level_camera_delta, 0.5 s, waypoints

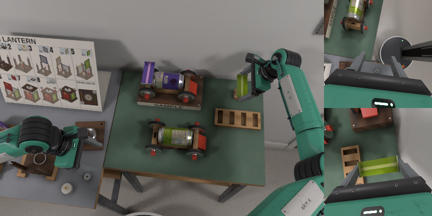R 269 958 528, -46 89 6, 12 -1 99, 99. L -235 818 221, 48 88 -4, -9 0 -100, 66. Camera 1046, -4 91 42, 100 4 0

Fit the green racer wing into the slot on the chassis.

R376433405500500500490 L500500500
